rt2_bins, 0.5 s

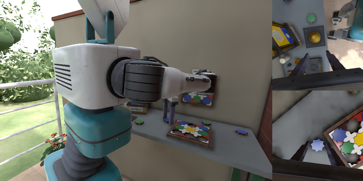R 526 -24 20, 0 0 -100, -45 -89 0, 68. L 298 267 190, 0 0 -100, -95 -30 0, 70. Base. Camera -179 -454 390, 67 71 -22, 73 -69 2

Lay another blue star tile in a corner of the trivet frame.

0 127 127 142 128 128 128 161 128 128 128 128 128 128 116 128 128 128
